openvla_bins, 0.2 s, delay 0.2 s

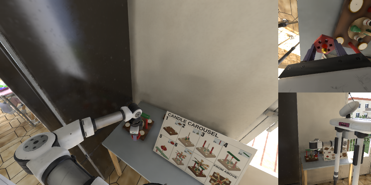R -23 278 646, 1 82 58, 9 -58 81, 57. Base. Camera 1485, 0 -81 -58

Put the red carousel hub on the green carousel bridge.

131 84 128 128 125 126 108 128 128 128
